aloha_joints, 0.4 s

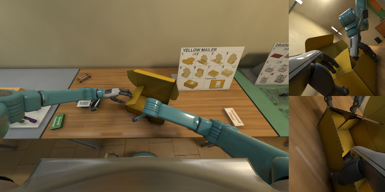R joints 38 15 -69 106 16 -97 59, 362 -31 19, -27 -15 -95, 95 14 -29, 0, tips 21 40 123, 17 51 123, 4 45 121. L joints 71 44 -109 76 13 47 50, 461 112 84, 6 -66 -75, -16 74 -66, 54, tips 15 -14 124, 22 -88 125, 4 -79 125. Torso joints 347. Base. Head 0 55. Camera 126 0 593, 58 0 -82, 0 -100 0
[1.241, 0.768, -1.911, 1.321, 0.224, 0.816, 0.880, 0.56, 0.015, -0.014, 0.124, 0.022, -0.088, 0.125, 0.004, -0.079, 0.125, 0.671, 0.264, -1.212, 1.842, 0.280, -1.694, 1.032, 0.00, 0.021, 0.040, 0.123, 0.017, 0.051, 0.123, 0.004, 0.045, 0.121, 0.347, 0.000, 0.000, 0.000, -0.001, 0.956]

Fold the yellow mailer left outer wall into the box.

[1.312, 0.539, -1.975, 1.006, 0.071, 1.104, 0.923, 0.56, 0.015, -0.014, 0.125, 0.024, -0.086, 0.126, 0.004, -0.079, 0.125, 0.664, 0.262, -1.219, 1.818, 0.282, -1.679, 1.031, 0.00, 0.019, 0.067, 0.110, 0.020, 0.036, 0.116, 0.005, 0.042, 0.120, 0.346, 0.000, 0.000, 0.000, -0.002, 0.956]
